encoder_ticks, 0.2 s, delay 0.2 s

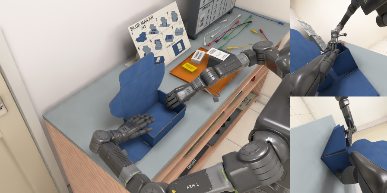R joints 73 48 -90 112 50 -24 -12, 484 -52 24, 53 17 -83, 8 97 24, 5, tips 12 48 121, 21 66 123, 4 69 123, -12 72 121, -28 77 109. L joints 51 38 -39 64 117 -91 -81, 484 199 16, -15 -46 -88, 5 88 -47, 30, tips 57 -104 74, 27 -143 97, 4 -154 102, -18 -145 97, -40 -123 85. Torso joints 251. Base. Camera 28 738 952, 45 -56 -69, -78 -63 0
2878,2592,1022,3326,2620,1777,1914,5,12,48,121,21,66,123,4,69,123,-12,72,121,-28,77,109,2628,2482,1608,2777,3382,1017,1125,30,57,-104,74,27,-143,97,4,-154,102,-18,-145,97,-40,-123,85,251,0,0,2048

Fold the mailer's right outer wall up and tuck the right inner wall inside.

2847,2586,1016,3305,2587,1810,1900,3,16,53,120,21,71,125,4,74,125,-13,71,122,-27,75,109,2626,2483,1610,2781,3382,1020,1127,31,57,-103,74,27,-143,97,4,-154,102,-18,-145,97,-40,-123,85,250,0,0,2048
